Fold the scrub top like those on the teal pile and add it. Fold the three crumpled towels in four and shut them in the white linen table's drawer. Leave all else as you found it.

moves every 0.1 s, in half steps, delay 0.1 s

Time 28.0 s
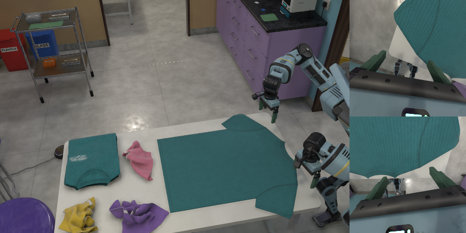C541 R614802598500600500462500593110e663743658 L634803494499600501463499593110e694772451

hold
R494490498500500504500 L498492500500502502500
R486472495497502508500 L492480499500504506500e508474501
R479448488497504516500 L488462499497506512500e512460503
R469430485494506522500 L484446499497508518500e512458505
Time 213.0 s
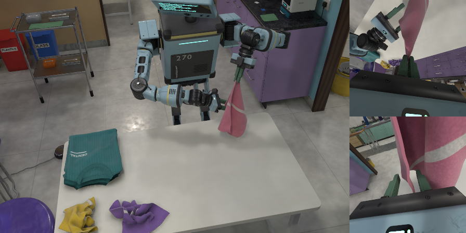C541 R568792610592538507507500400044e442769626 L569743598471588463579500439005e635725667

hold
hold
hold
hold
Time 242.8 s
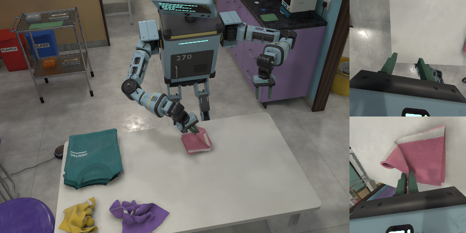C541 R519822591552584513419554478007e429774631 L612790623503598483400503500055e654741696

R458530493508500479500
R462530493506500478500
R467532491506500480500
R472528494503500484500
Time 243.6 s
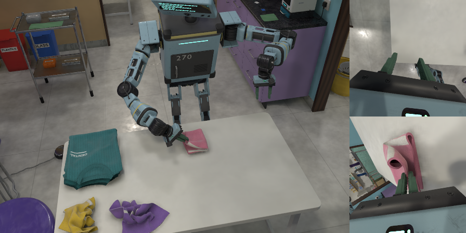C541 R506832587572567519435574483006e422783639 L612790623503598483400503500055e654741696

hold
R498504498500500496500
R494506498501500492500
R490508497503500490500
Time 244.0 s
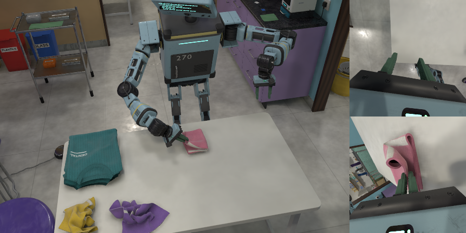C541 R505832587573566519437576483006e422783639 L612790623503598483400503500055e654741696

R490508497503500490500
hold
hold
hold
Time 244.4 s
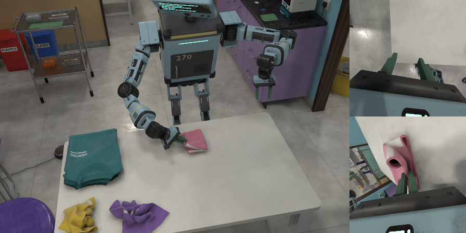C541 R504833587576561520441579484006e422785640 L612790623503598483400503500055e654741696

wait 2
R500498500500500500496
R502498500500500500509e496494496
R502496500
R502494500500500500517
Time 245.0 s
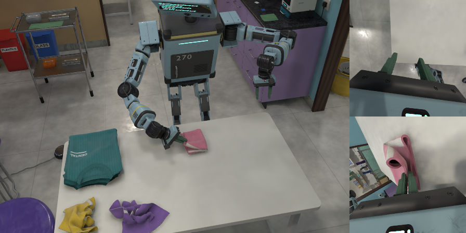C541 R504833587576562520441579484007e422785640 L612790623503598483400503500055e654741696

R502494500
R498494498
R484494495
R468492493
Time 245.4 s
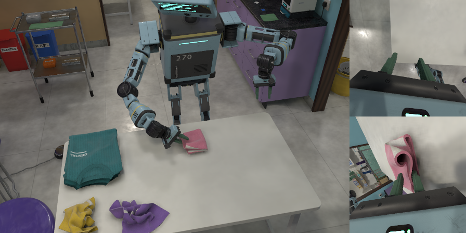C541 R504832587576562520441579484024e421784640 L612790623503598483400503500055e654741696

R460494493
R461492491500500500504
R461490491500500502500
R465484491500500506506
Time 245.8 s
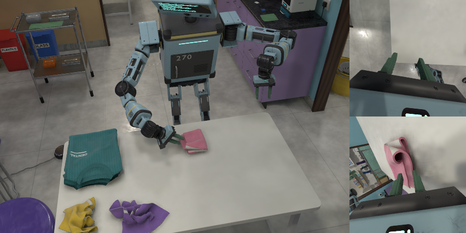C541 R497830585576562520441579484028e418783640 L612790623503598483400503500055e654741696

R474470496497500516500
R484452499494500528508
R488444501491500533500
R488444501491500533509
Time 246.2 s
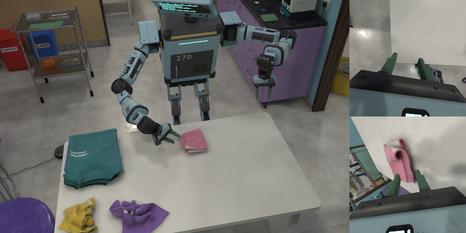C541 R491826584571568519434573483041e413777639 L612790623503598483400503500055e654741696

R488444499493500534500e490446479
R488444499493500532504
R488454499494500528500
R492468501496500520500
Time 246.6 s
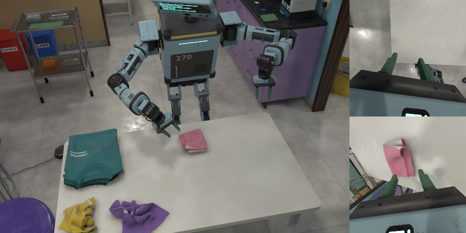C541 R488812584549586513417551478055e411766635 L612790623503598483400503500055e654741696

R498482500
R500494500
R500500500500500500500
hold
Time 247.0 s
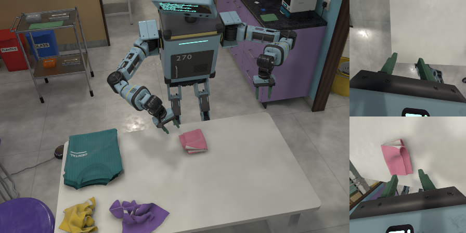C541 R487808584541590511413543477055e411763634 L612790623503598483400503500055e654741696

R500498500500500502505 L498500498500500500505
R504488500498500504500 L487496491502498500500
R510476501495502510500 L471490482504496500503
R514462501495504516500 L452484470504494502500e474490446
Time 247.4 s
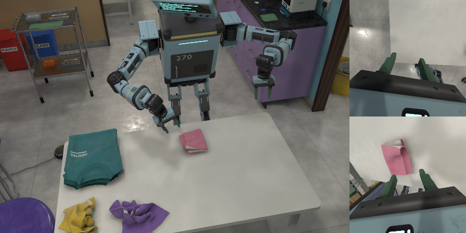C541 R488806584539591510412540477060e412762633 L610790622503599484400503499062e653741694

R516450501494504520506 L437480461504492502504
R518444501492504521500 L431476456504490502500
R520446504492506523504 L431478456506490502505
R520444502492506523500 L431476456506490500500
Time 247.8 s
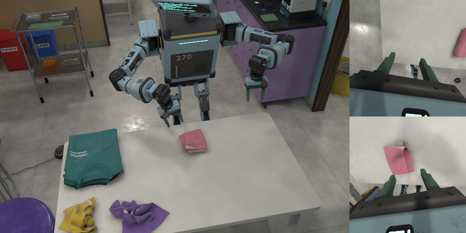C541 R491795584526597503406526478070e416756629 L597785614502599487400501493071e647740681

R520444504492504521505 L431476456506490500504
R518444503492504521500 L431478456504492502500
R516446501492506521500 L433478458504492502500e442482445
R516454501495506518500 L445482465504492502500
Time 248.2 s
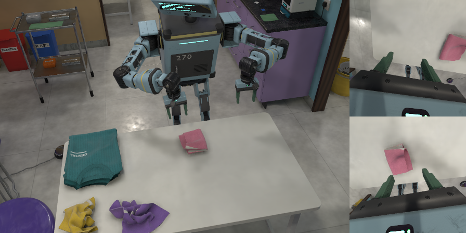C541 R495783585510599496402509481075e423748625 L583780604501600492401500486075e635738666

R512468503495504514500 L462486475
R506484502 L481494488500498500500
R502492500500500502505 L492496495500500500505
L500500500
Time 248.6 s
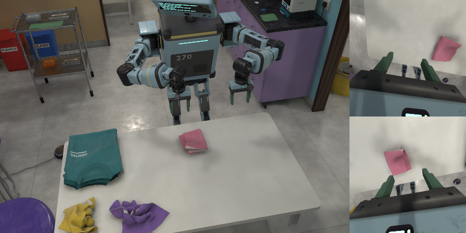C541 R497778585501600493401500483075e429743622 L576778599501600494401500483075e627736659

R500502500500500500497
hold
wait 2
B500499500
L500500500500500500503 B501497500
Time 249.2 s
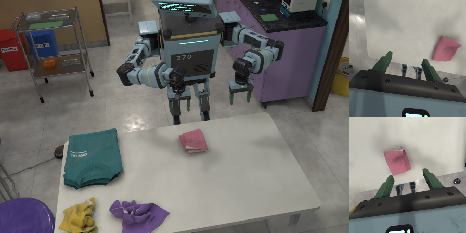C541 R497778585501600493401500483078e429743622 L576778599501600494401500483080e627736659

B502494500
L498500498500500500494 B504491500
B505488500
B506485500
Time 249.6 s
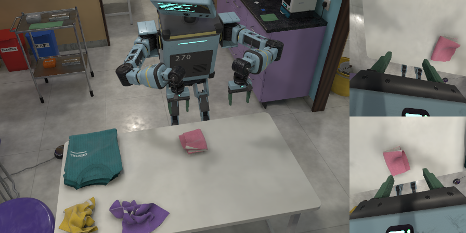C541 R495778584501600493401500483078e427743621 L574778598501600494401500483081e625736657

B506482500
B507479500
B509476501
B510474501
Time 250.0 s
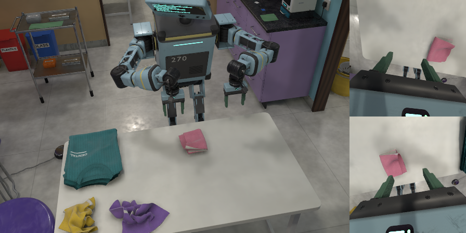C541 R488778580501600493401500483078e420743617 L567778594501600494401500483077e618736653

B511472500
B511470500
B512468500
B512466500
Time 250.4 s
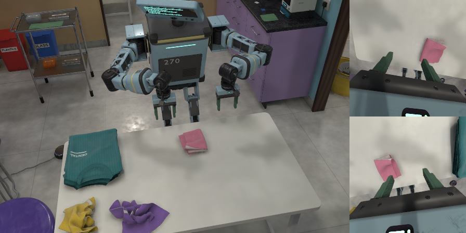C541 R477778574501600493401500483078e410743611 L556778588501600494401500483077e607736647

B513465500
B514463501
B514462501
L500500500 B515461501
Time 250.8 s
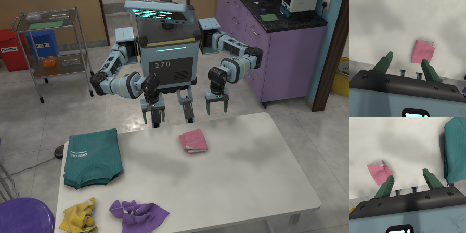C541 R464778566501600493401500483078e396743602 L542778580501600494401500483077e593736639

B515461500
B515460500
B515460500
B515460501
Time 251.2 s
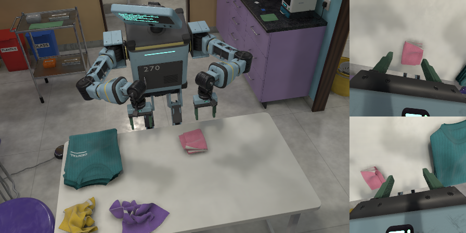C541 R450778557501600493401500483078e380743593 L529778572501600494401500483077e577736630

B514460501
B514461500
B514462500
B514463500
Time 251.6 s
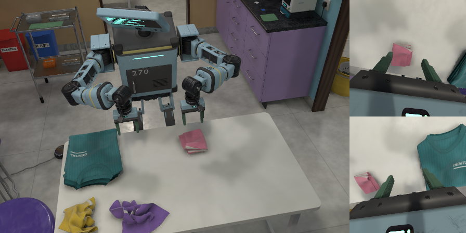C541 R435778548501600493402500483078e365743584 L513778562501600494402500483077e562736621

B514464501
B513466501
B512467500
B511469500
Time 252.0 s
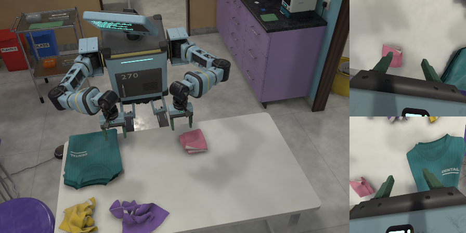C541 R420778539501600493402500483078e351743575 L499778554501600494402500482077e548736613

B511471500
B510474500
B509476500
B508479501
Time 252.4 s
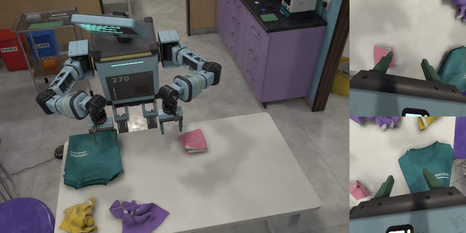C541 R407778532501600493402500483078e339743568 L486778546501600494402500482077e536736606

B507482501
B506485500
B505487500
B503490500
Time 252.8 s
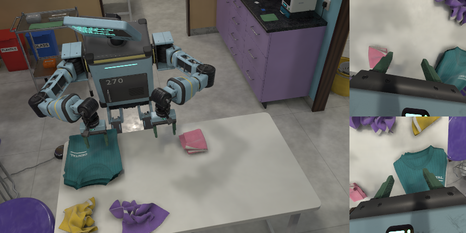C541 R400778527501600493402500482078e332743564 L479778542501600494402500482077e529736601

B502493500
hold
hold
hold
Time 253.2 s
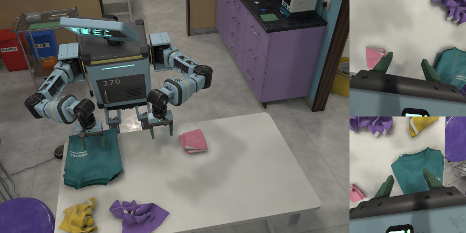C541 R397778526501600493402500482078e329743562 L475778540501600494402500482077e526736600

hold
hold
hold
R511508493500500500504 L501510484498500500497
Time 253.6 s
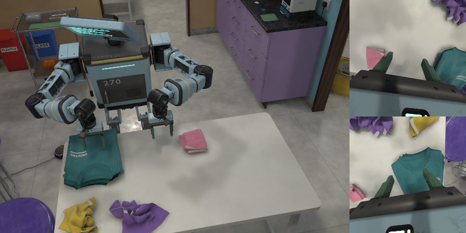C541 R397778526501600493402500482078e329743562 L476778540501600494402500482077e526736600

R521516484500500500505 L505520468496500500491
R534528473 L508534448496500500500
R543534465500500500503 L509542435494500500493
R545536464 L510548429492500497500
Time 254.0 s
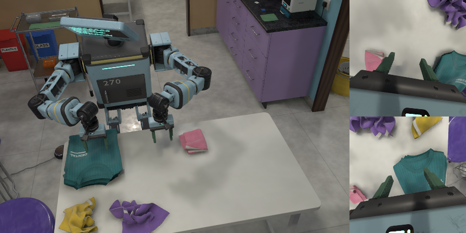C541 R401781523501600493402500483083e334744561 L477782534501600492402500482068e524737598

R545534464500500500503 L510546427490502497493
R545536464 L510546429490502499500
R547538464500500500504 L510546429490500499494
R547536462 L508548426492500497500
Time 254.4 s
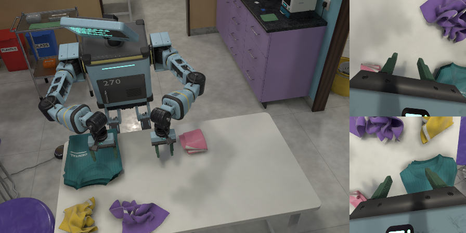C541 R411789515501600494402500483089e347746560 L479791519502599486401500483054e516742593

R545534464 L508544428492500497496e442512475
R536528471500500500500 L507536442492500499500e449508480
R526520480 L505524458492500499500
R515508489 L502510478
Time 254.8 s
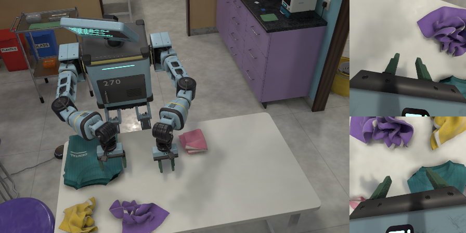C541 R421796508501600495401500483093e361748560 L482801504503598481402500483044e504745588

R504504496498500500504
L500500498
hold
R500500500500500500497
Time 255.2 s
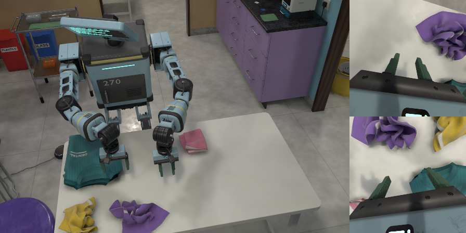C541 R423797506501600495401500483097e365747561 L482802501504598479401500483044e501746587

hold
hold
hold
B502501495
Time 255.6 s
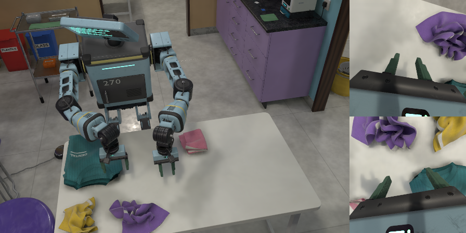C541 R423797506501600495401500483094e365747561 L482802501504598479401500483044e501746587

B508501481
B517501463
B524502449
B526502443
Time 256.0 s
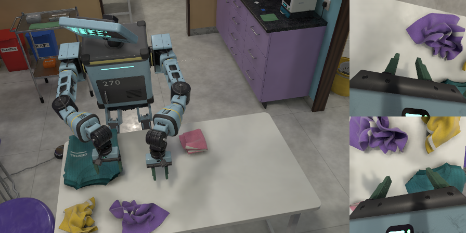C541 R413797502501600494400500490094e360747560 L471802493502598479400500490044e498746579

B524502447
B518501459
B510501477
hold
